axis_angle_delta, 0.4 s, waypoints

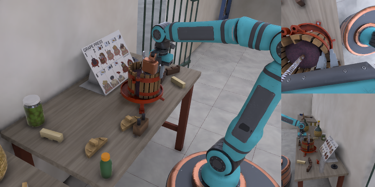R 491 26 184, 0 0 -100, -95 -31 0, 12. Camera -298 899 837, 61 -58 -55, -67 -74 4

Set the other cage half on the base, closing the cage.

position: 1.5 0.5 -0.2; rotation: -0.02 0.36 0.93 0.9; gripper: 0.0
